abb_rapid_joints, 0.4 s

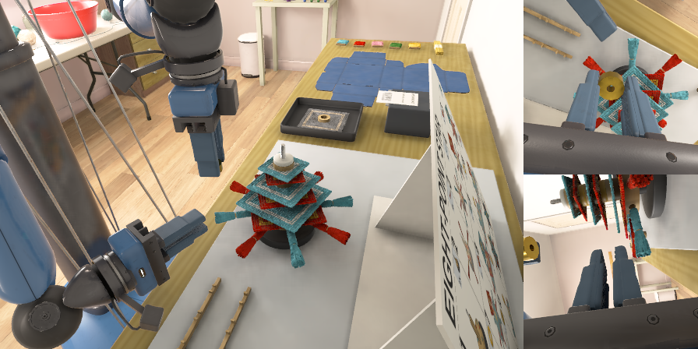R joints 32 3 48 88 -93 140, 420 -165 90, 47 88 1, 0 1 -100, 12. L joints -44 27 78 0 -105 57, 453 -140 199, 0 0 -100, -23 97 0, 27. Torso joints 816. Base. Camera 664 -502 473, -28 75 -59, 95 31 -6
T_ROB_R: MoveAbsJ [31.8,2.9,47.7,87.8,-93.3,140.5], vmax, fine, tool0;
T_ROB_R: g_MoveTo 11.7;
T_ROB_L: MoveAbsJ [-43.6,27.2,78.1,0.0,-105.1,57.0], vmax, fine, tool0;
T_ROB_L: g_MoveTo 26.8;
Set_torso [815.9];
Set_base [0.0,0.0,0.0];

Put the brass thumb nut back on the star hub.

T_ROB_R: MoveAbsJ [23.8,7.1,39.5,93.1,-87.0,136.3], vmax, fine, tool0;
T_ROB_L: MoveAbsJ [-38.6,28.1,78.8,0.0,-106.9,102.8], vmax, fine, tool0;
T_ROB_L: g_MoveTo 0.0;
